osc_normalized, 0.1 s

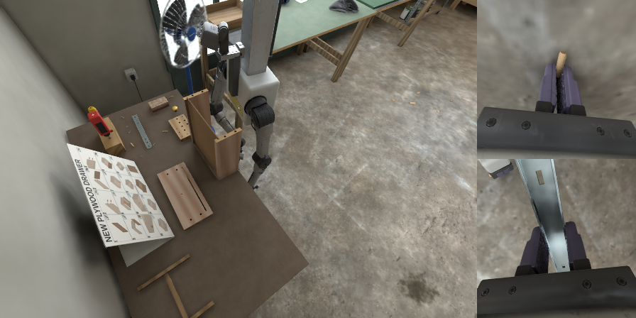R 110 93 219, 42 49 -76, 89 -36 27, 25. L 99 318 12, 0 0 -100, -2 100 0, 6. Base. Camera 503 888 1700, -25 -47 -85, -92 40 5

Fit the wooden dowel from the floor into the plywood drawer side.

[0.000, 0.000, 0.017, 0.000, 0.000, 0.000, 0.98, -0.001, 0.000, 0.012, 0.000, 0.000, 0.000, 1.00, 0.000, 0.000, 0.000]
